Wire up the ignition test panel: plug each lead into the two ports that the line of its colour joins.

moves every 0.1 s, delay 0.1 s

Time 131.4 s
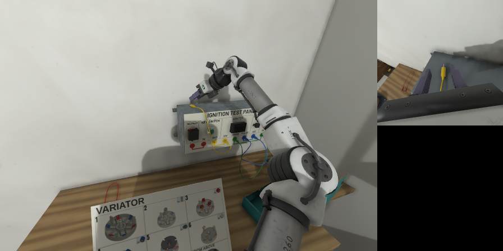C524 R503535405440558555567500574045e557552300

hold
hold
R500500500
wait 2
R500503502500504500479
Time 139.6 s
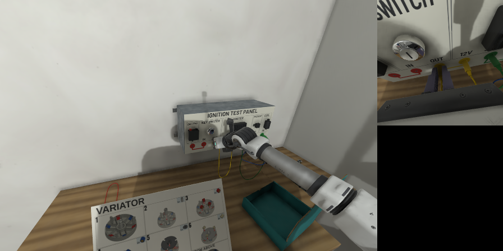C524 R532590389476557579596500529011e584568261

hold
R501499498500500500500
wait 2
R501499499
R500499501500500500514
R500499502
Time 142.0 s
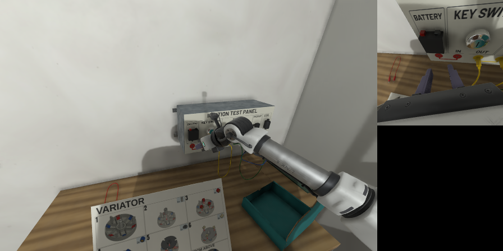C524 R506580367457567561580497560037e582563262

R453492479495483497500
R454492479495483496503
R456492480495483496500
R459492481495484497500
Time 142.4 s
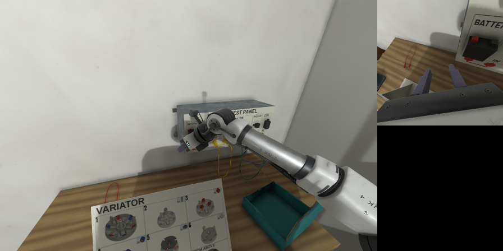C524 R487577358448573544563498577043e578559273

R468495486496488498500
R479497491497493499500
R490498495499496499500
hold
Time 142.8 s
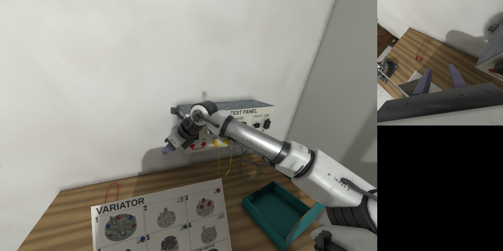C524 R475575353445577533551500586043e574557279

hold
hold
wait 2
R499501501
R496504502499497499500
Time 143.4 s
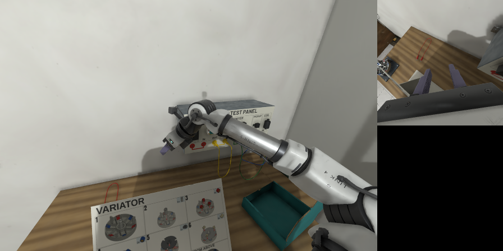C524 R475574353445577532550500587043e574558279

R491509503498494499500e494500511
R487514505498490498500e491501517
R483519506498486497500e488502522
R478524506497483497500e484503528
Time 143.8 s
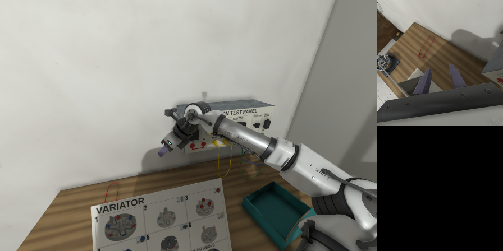C524 R471578354443579525541501591043e572558284

R474529505496480496500e480503532
R470533504496477496500e475504536
R467537503496474497500e471506538
R464541502496472497500e466506539
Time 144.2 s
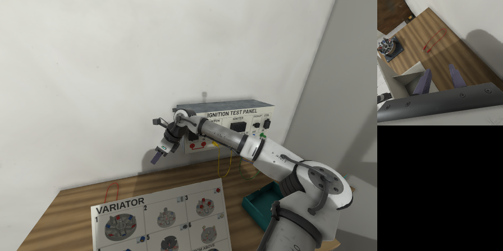C524 R460591356444582503512504599043e564559297

R462544499497470498500e461506539
R461545496497469499500e456506538
R461546493497468500500e452506536
R461546490497468500500e448506533
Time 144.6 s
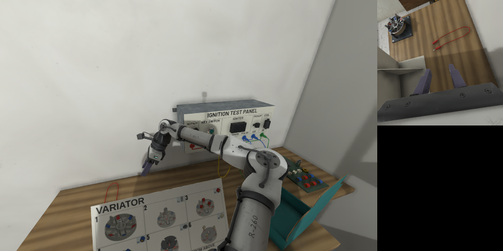C524 R444609355450583476470510595043e548562313

R463545488498468501500e446506529
R465543487498469503500e446506524
R468541486499470504500e446506520
R470538486499472504500e446506516
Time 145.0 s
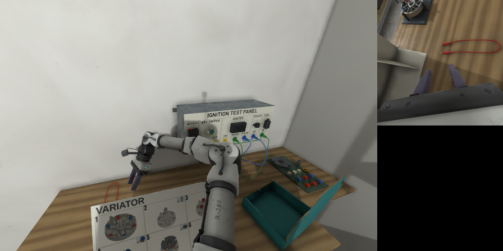C524 R429627350464581453431511572043e526564325

R473534486499473504500e447506512
R476530487500475504500e451503507
R479526488500477505500e456504504
R481521490500480505500e460502501
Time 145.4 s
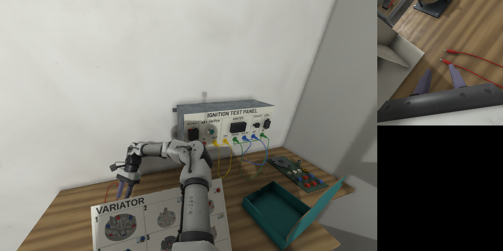C524 R417643343481578441408506538043e500567330

R484518491500483504500e465503500
R486514493501486503500e471503499
R489510494500489503500e476503499
R493507496500491503500e483500498
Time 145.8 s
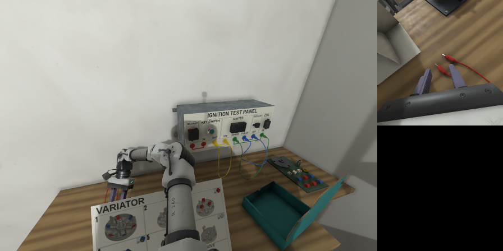C524 R412649340490578438402502517043e487569330

R496504498
R498502499501498500500
hold
R500500500500500500500
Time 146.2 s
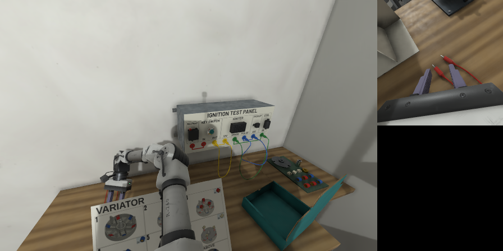C524 R410650340492578438401500512043e485569330

hold
R500500500500500500489
R501504498
R502508496501501500500e507505502
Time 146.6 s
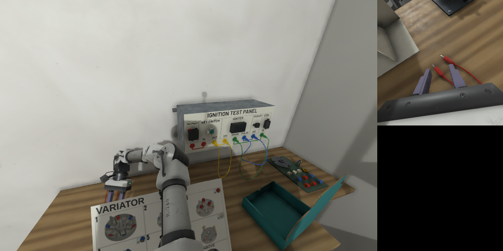C524 R410650340492578438401500512043e485569330

R503512496501502500500e512510503
R503514496501502500500
R502514497500502500500
R501512499
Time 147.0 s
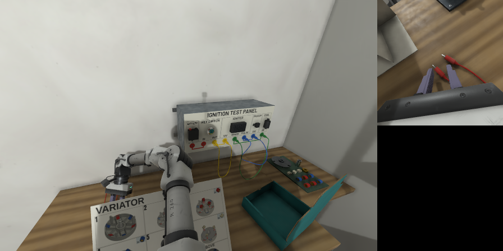C524 R412655338491579439401500515032e488572331

R500509500
R500507500
hold
hold
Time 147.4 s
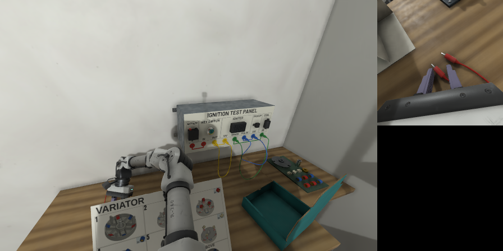C524 R412658338490578439401500515032e488574331

R500503500500500500468
hold
hold
hold
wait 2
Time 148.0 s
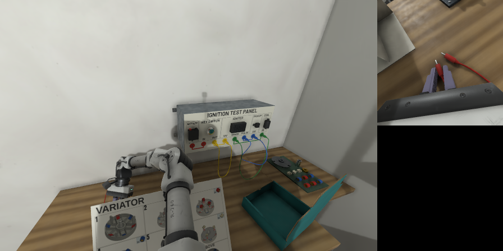C524 R412658338490578438401500515012e488574331

hold
hold
R501496499
R501487499501501500500
R501472498500505500500
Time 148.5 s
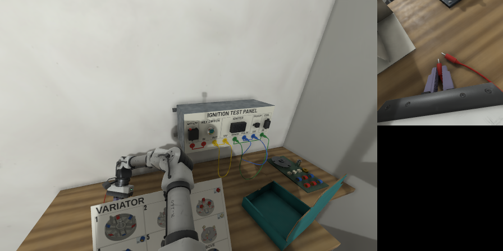C524 R412656337490579439401499516012e489572331

R502462496499508500500
R504457494499512500500e528474495
R504459493499514500500e532476494
R504468494499513500500
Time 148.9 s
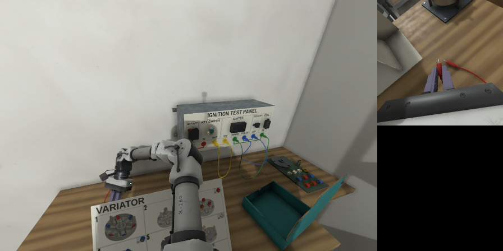C524 R413642336482578440404500529012e496565330

R502479496499509500500e519490496
R501490498e511498498
hold
R500500500
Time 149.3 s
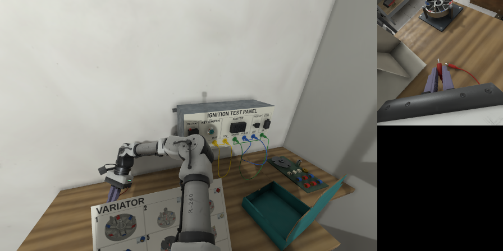C524 R414634334476578442408500539012e504560328

hold
R500500500
R501499501500501500500
R502494504500504500500
R504488508500508500500e515499498
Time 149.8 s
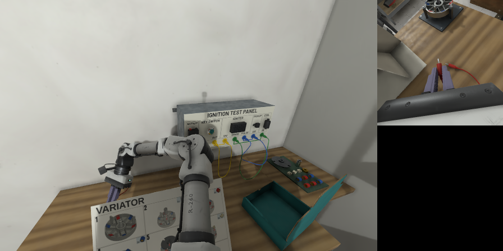C524 R414634334476578442408500539012e504560328

R506480513500513501500e524502498
R509474517500517501500e531502496
R513466521500522500500e536500493
R516460524499526500500e541499489
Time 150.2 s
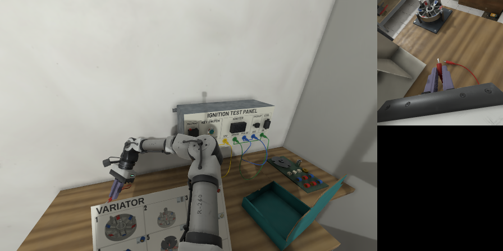C524 R417625340464578448418500557012e517560326

R520453527499530501500e545497485
R524449528500532501500e546497482
R528447527500533500500e544495479
R530446525500534500500e541493476
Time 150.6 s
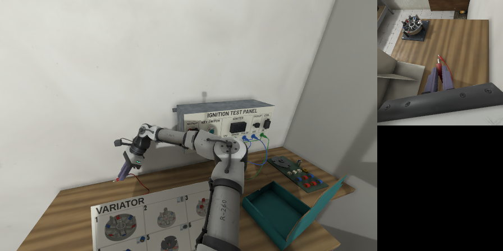C524 R424608350447577465444500583012e531559321

R532445523500535500500e537489474
R533446520500534500500e533487472
R534448516500533501500e528485472
R533450512500531501500e524484472
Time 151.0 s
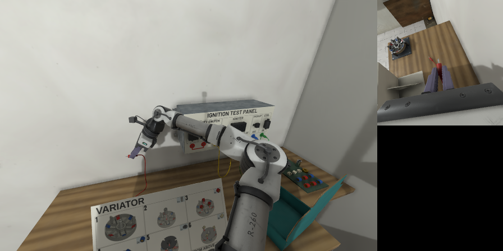C524 R439582361436577497495499600012e549553308

R532453509500529501500e519482473
R530457506499526500500e514482475
R526462504499523500500e510483478
R522468502500519500500e507485481
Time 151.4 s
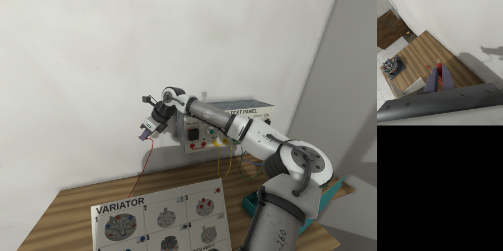C524 R452564364439576522534500594012e556546297

R517476500500515500500e505489485
R512483500500510500500e503492490
R507491500500506500500e501496495
Re500498498
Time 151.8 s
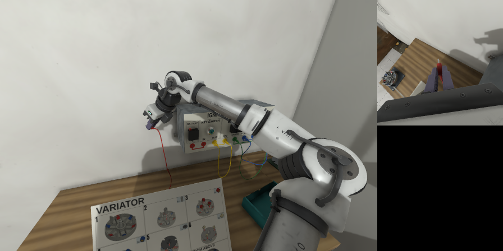C524 R458555364444576533551500586012e557542293

hold
hold
hold
hold
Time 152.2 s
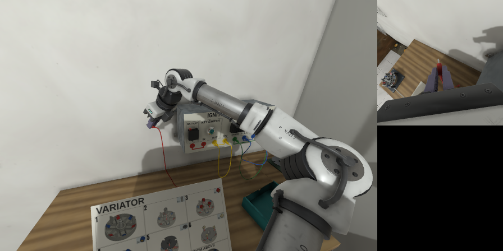C524 R458554364445576534553500585012e557542293

hold
hold
hold
hold
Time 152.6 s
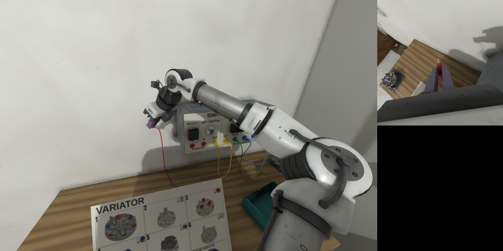C524 R458554364445576534552500585012e557542293

hold
hold
R500498503502501502500e502505502
R500495508504502504500e505510503
R501492514507505507500e508517505
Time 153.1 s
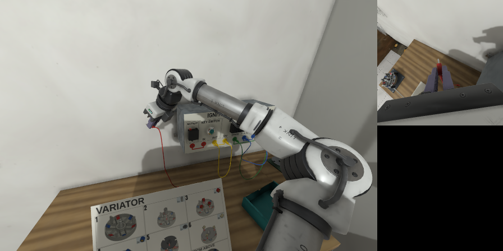C524 R458554365444576535553500585012e558543293

R501489519510507510500e510523506
R501487522512508512500e511526506
R502486523513508513500e511520501
R502485524514509513500e510513496
